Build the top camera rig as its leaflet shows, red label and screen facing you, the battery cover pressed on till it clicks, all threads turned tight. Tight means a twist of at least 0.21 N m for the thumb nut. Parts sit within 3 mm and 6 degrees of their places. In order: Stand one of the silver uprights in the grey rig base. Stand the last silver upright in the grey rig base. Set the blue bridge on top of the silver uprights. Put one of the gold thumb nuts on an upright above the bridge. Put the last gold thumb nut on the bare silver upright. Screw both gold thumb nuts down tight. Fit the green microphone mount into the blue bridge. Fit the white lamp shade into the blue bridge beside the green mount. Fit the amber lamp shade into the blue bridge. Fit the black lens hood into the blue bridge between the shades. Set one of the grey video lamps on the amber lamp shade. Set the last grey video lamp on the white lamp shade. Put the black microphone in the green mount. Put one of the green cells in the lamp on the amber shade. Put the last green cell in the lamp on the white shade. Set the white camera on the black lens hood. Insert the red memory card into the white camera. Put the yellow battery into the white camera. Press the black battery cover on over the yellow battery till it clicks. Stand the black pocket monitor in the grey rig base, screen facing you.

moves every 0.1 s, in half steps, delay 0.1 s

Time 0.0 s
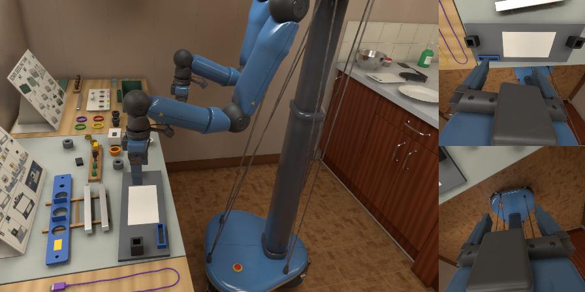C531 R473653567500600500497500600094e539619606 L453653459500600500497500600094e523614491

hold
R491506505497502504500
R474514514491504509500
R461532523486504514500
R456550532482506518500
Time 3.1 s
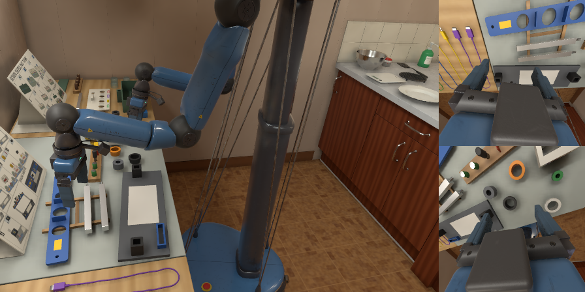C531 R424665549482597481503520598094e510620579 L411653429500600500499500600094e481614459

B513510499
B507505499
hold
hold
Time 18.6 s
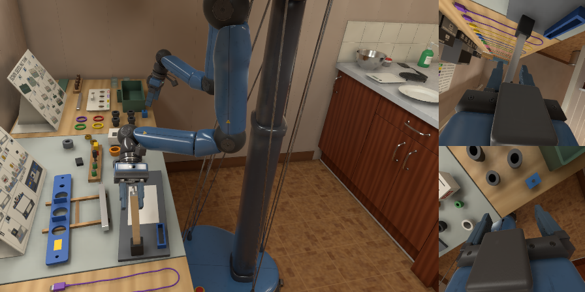C531 R430671629474597496515508599094e504620578 L451664432520555419591520536037e516620467

L482510516500476528500
L482512516500476528500
L484514518500476528500
L482512518500476528500
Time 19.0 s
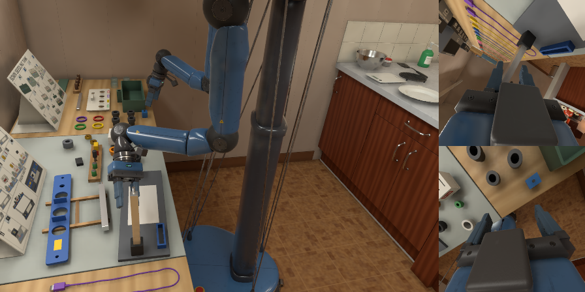C531 R430671629474597496515508599094e504620578 L447667436522559423576539552037e511620468

L482514516499474526500
L482514516497474527500
L484514518497474527500
L482514518499474526500
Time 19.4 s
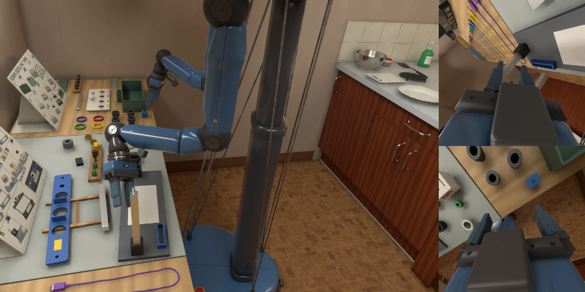C531 R430671629474597496515508599094e504620578 L443670439524563426555554564037e506620469

L484514518499474524500
L484514518497472525500
L484512518497472525500
L482512518497472525500
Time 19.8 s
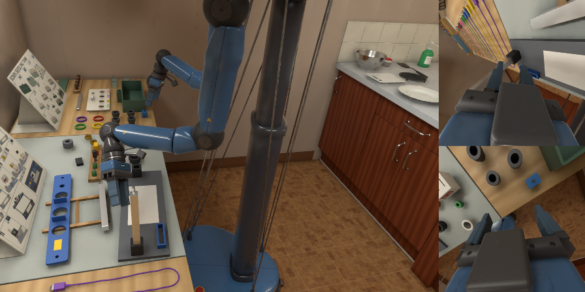C531 R430671629474597496515508599094e504620578 L440673444527566430529563572037e500620470

L484514518497472525500
L484514518497472525500
L486512518497472523500
L484512516497472523500
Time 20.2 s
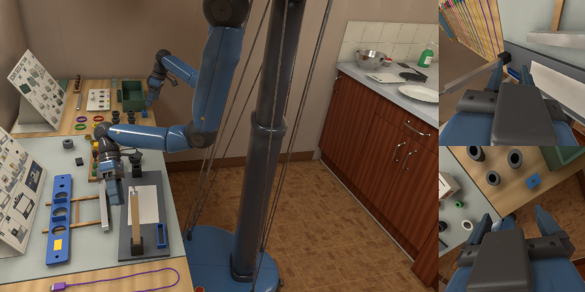C531 R430671629474597496515508599094e504620578 L436676448529570434501568573037e495619471

L484512514495472523500
L486510514495472523500
L485508510495472525500
L487508506495474527500
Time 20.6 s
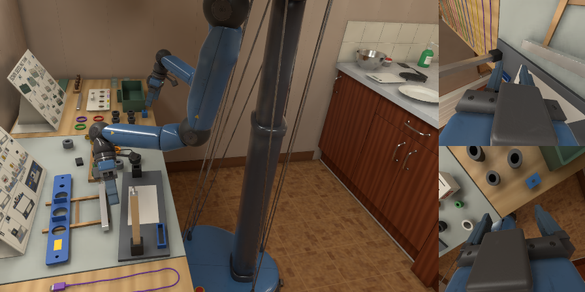C531 R430671629474597496515508599094e504620578 L433679451530572438474569568037e491619472

L489506506495474527500
L489502506495474527500
L489500508495474527500
L489500508495474525500
